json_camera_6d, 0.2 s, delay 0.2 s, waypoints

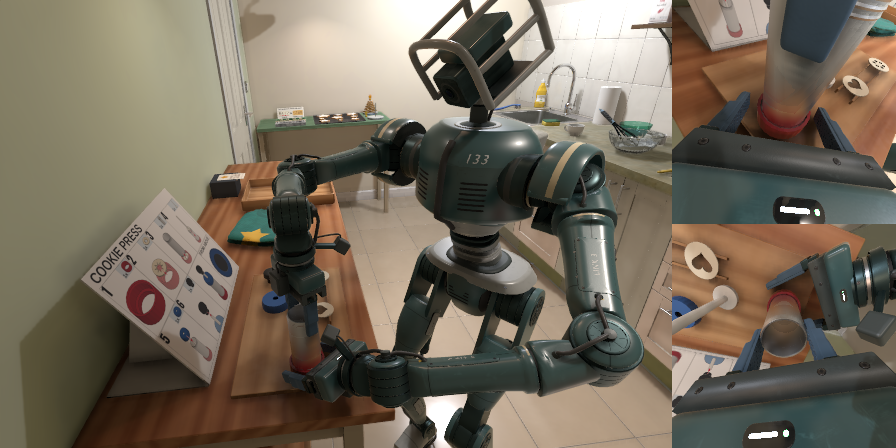R -61 173 678, 5 90 43, 56 33 -76, 55. L -53 266 720, -65 14 75, 68 -34 65, 90. Base. Camera 582, -5 -90 -44
{"right": {"position": [-0.061, 0.173, 0.678], "rotation": [0.824, -0.284, 0.490, 0.564, 0.332, -0.756], "gripper": 0.055}, "left": {"position": [-0.053, 0.266, 0.720], "rotation": [-0.350, -0.928, -0.127, 0.679, -0.345, 0.649], "gripper": 0.090}, "base": [0.000, 0.000, 0.000]}

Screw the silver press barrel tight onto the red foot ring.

{"right": {"position": [-0.061, 0.173, 0.678], "rotation": [0.828, -0.282, 0.485, 0.559, 0.333, -0.760], "gripper": 0.045}, "left": {"position": [-0.053, 0.266, 0.719], "rotation": [-0.349, -0.928, -0.127, 0.679, -0.344, 0.649], "gripper": 0.050}, "base": [-0.001, 0.000, 0.000]}
